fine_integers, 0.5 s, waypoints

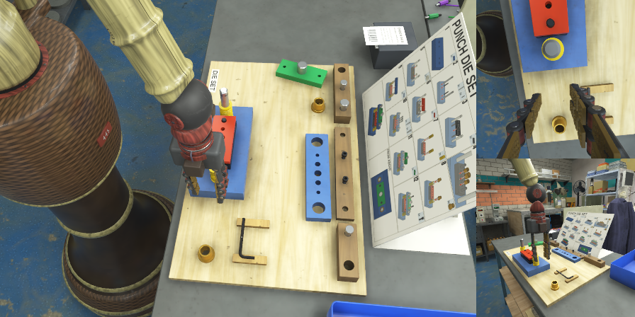R 490 -82 990, 0 0 -100, 99 11 1, 44. Base. Camera 713 -472 1774, -19 51 -84, 96 28 -5
48981,-8248,98951,20911,23441,108,4408,0,0,0

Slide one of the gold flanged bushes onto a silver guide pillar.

50648,-18640,94680,22091,22307,-2,4409,-11,2,0
